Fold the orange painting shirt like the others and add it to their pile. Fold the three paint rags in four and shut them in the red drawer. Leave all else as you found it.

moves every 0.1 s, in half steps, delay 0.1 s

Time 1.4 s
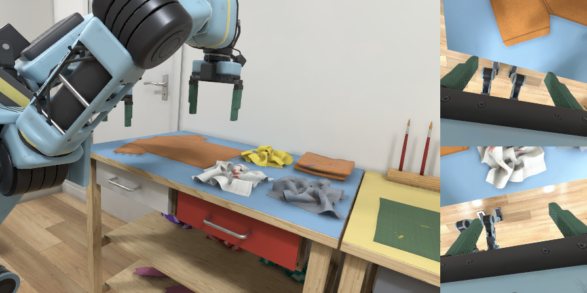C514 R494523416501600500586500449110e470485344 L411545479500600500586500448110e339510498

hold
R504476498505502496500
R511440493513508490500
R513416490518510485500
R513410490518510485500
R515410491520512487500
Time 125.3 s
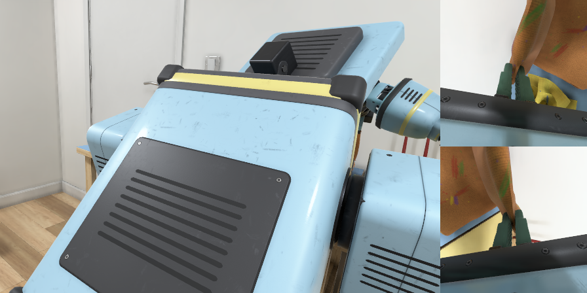C514 R612531467539559571532419550007e635525372 L585531484547559565468581450007e488521471

R495510490 L495510490499500502500
hold
hold
hold
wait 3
R496510495 L496510495
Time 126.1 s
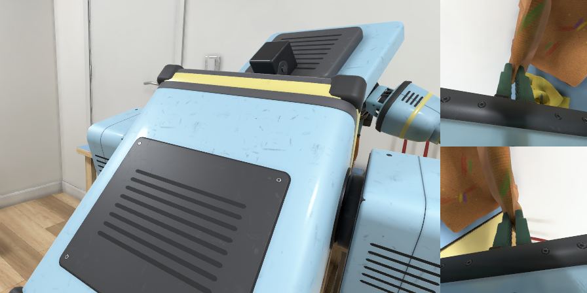C514 R611534465538560570532420551007e636526371 L584534482547560565467580449007e488522472

R493520489499500502500 L493520489497500501500
R492524486496500502500 L491524488
R492522486 L492524486497500501500
R492524486497500501500 L491524488
R494524487 L491524488499500502500
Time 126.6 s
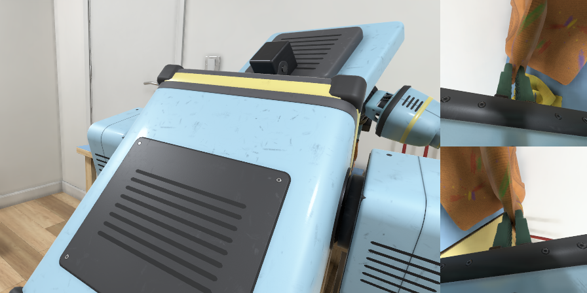C514 R609538462538562569533421552007e637528370 L582538480547561564467579448007e487524473

R493524489499500502500 L493524489498500503500
R495526490496500502500 L495524490496500502500
R495526490e503504495 L496526491e496504502
R494526491e504504493 L495526492497498501500e496504502
R494524491499500502500 L494524491
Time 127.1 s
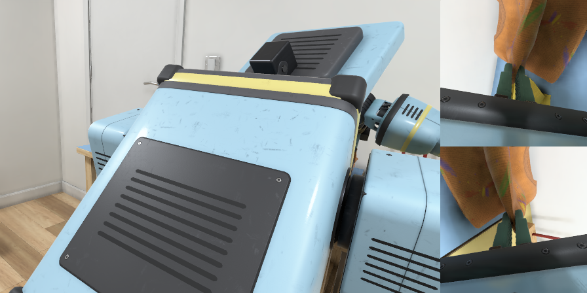C514 R607545459537564568534423554007e638531369 L580545476546563562466577446007e486527474

R495526492496500502500 L494526491498500503500
R497526493 L497526493
R498524496 L498524496500500500500
R498524496 L498524496
R498522496 L498524496
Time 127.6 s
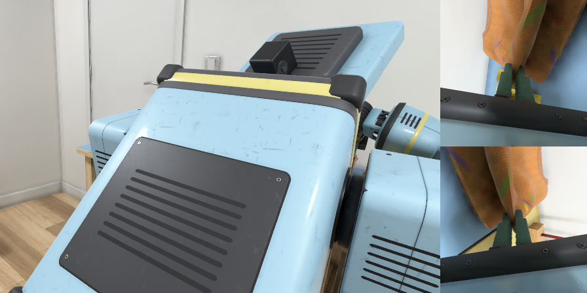C514 R606552458536565567535424555007e639534368 L579552475545565562465576445007e486530474

R499522497503500499500 L499524497
R499522497 L499522497
R498514499 L498514499
R498506499
L500500500
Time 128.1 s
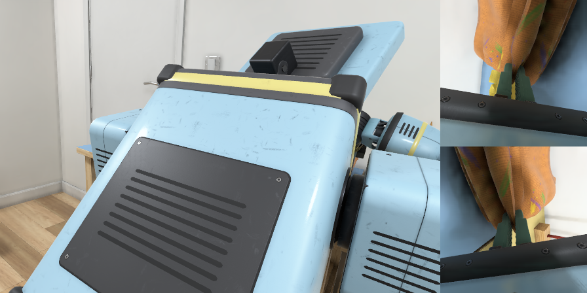C514 R606557457537564568534423554008e640537367 L579557474545564562466576445007e486533475

hold
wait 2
R498502496 L498502496
R495502492 L495502492
R495502490 L493502489
R495502490 L495502490
